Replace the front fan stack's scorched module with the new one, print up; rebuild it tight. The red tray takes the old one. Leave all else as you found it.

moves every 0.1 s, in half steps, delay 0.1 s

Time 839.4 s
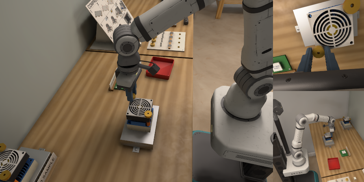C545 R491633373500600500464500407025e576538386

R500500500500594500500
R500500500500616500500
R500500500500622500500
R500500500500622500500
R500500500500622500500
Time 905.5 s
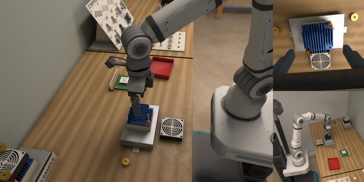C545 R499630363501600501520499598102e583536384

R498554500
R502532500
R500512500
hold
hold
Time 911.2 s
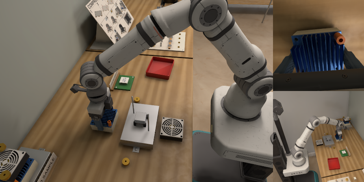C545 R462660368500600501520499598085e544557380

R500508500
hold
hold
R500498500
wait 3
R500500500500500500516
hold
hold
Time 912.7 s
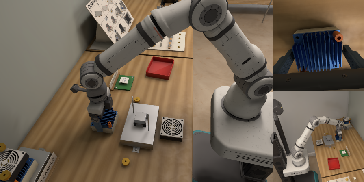C545 R462655368500600501520499598101e545556380

R504392499
R513386499
R529392496500500500460
R555412491500500500460
R580436488500500498460
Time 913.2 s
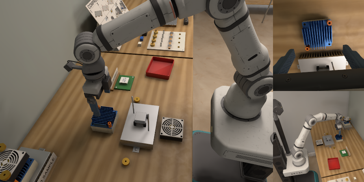C545 R468630368500600501520499598093e557547382

R601462484500500498461
R610482484
R610494484500500500500
R595506485
R568524490
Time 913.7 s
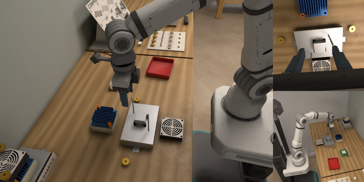C545 R491624364500600501520499598054e576539383

R540548494
R517576497
R504590499
R500580500
R500554502
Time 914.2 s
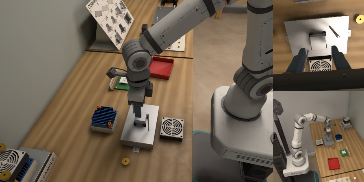C545 R498640363500600501520499598054e579537383

R500524502
R500508500
hold
hold
R500514500
R500530500
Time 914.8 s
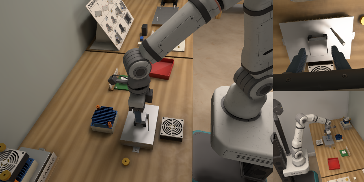C545 R498645363500600501520499598054e575539382

R500534500
R500524500
R500512500
hold
hold
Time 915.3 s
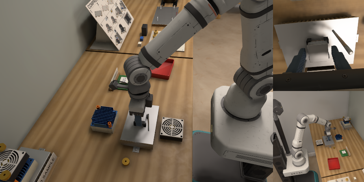C545 R498651363500600501520499598054e573540381

R500498500500500500479
hold
R500500500
hold
hold
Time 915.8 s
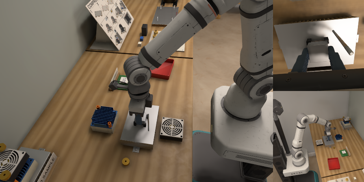C545 R498651363500600501520499598039e573540381

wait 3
R500486500
R500468500
R500434500
R500410500
R500394500
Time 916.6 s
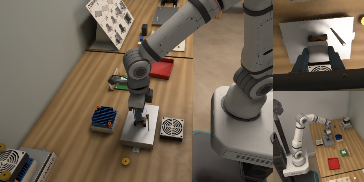C545 R498640363500600501520499598039e578538382

R503396505
R510420519
R522450539
R539480567
R551494588
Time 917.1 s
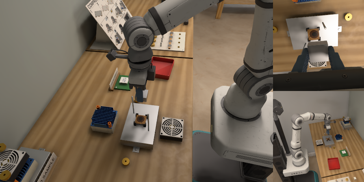C545 R502623370500600501520499598039e589535387

R559506600
R559520600
R551546586
R541570570
R524596544
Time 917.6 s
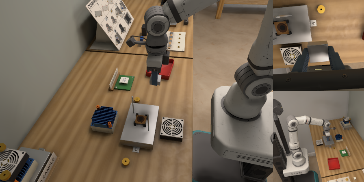C545 R516631392500600501520499598039e600533391

R512612523
R505618507
R502612502
R502588500
R500562500
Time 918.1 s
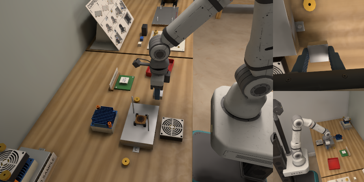C545 R517656395501600501520499598039e588535391

R500536500
R500522500
R500510500
hold
hold
R500502500500500500515
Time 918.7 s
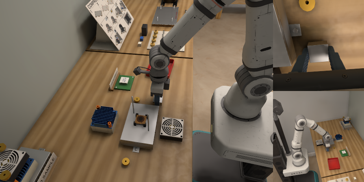C545 R517664395500600501520499598039e580537392

hold
hold
hold
hold
hold
R500486500
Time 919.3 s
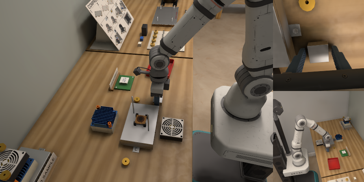C545 R517664395500600501520499598054e580537392

R500464500
R500434500
R500410500
R498392498
R499388496
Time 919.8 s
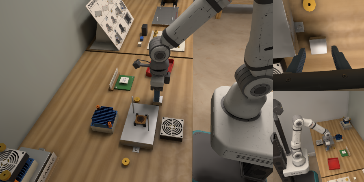C545 R517653395500600501520499598054e589535391

R491394484500500500497
R481404465
R467424442
R455450423
R447474409
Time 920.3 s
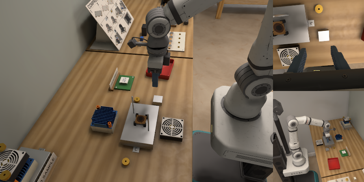C545 R513626387500600501520499598051e598533390

R443490402
R447500409
R455510423
R468528446
R482552470
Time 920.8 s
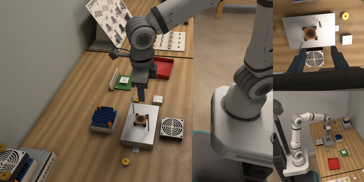C545 R500625366500600502520498598051e584536384

R492578488
R496596497
R500594500
R502574500
R502546500
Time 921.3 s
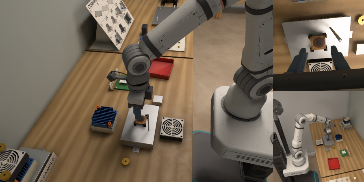C545 R498646363500600501520499598051e575539382

R500520500
hold
hold
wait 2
R500510500
R500522500
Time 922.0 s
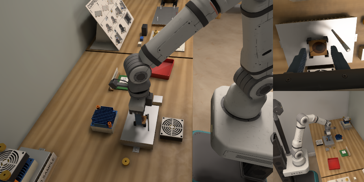C545 R498650363500600501520499598051e574539381

R500526500
R500518500
R500508500
R500504500
hold
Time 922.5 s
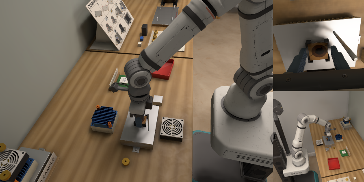C545 R498654363500600501520499598051e571540381

R500500500500500500484
hold
hold
hold
hold
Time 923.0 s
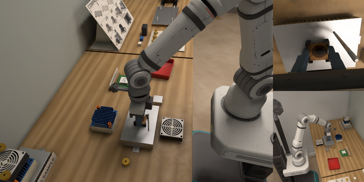C545 R498654363500600501520499598039e571540381

hold
R500500500500500500496
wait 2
R500488500
R500474500
R500448500
R500426500
R500402500
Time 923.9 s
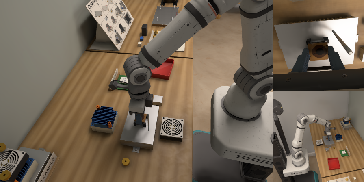C545 R498647363500600501520499598039e576539382

R502392502
R504404509
R508428522
R514460552
R522482580
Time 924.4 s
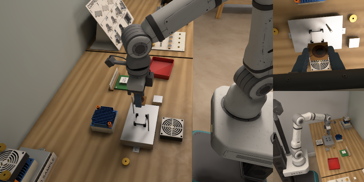C545 R499626365500600501520499598039e584536385

R529496604
R532498613
R533500617
R535500618
R535502618
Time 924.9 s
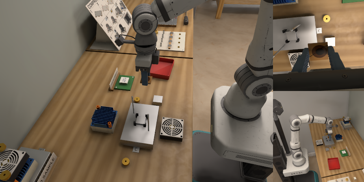C545 R506624389500600500520500598039e594534390

R533502617
R533500617
R532500619
R532500619
R532504619
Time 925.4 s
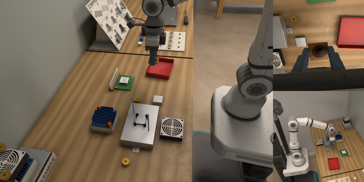C545 R515624421500600500520500598039e598533394

R533512615
R530528610
R524554591
R518582569
R510604541
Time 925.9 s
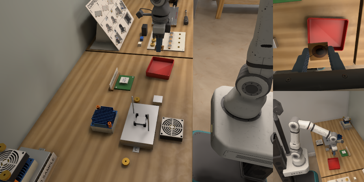C545 R522630446500600500520500598039e595534399

R504612519
R501596504
R500568500
R500534498
R500514498
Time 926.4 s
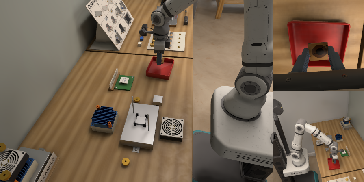C545 R524654451500600501520499598039e583538408

hold
hold
R500518500
R500536500
R500544500
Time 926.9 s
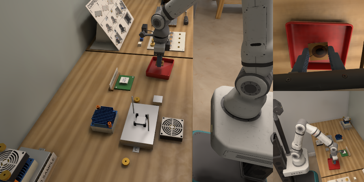C545 R524657451500600501520499598039e581538410

R500538500
R500526500
R500518502
hold
R500502500
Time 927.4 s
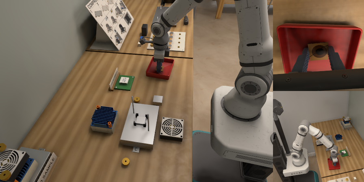C545 R524664451500600501520499598039e578540412

hold
hold
hold
R500500500500498500513
hold
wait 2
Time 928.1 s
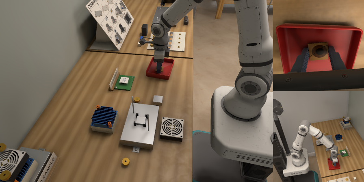C545 R524664451500600501520499598050e578540412

hold
hold
R498488498
R496464497
R485438493500500500504
R467424483
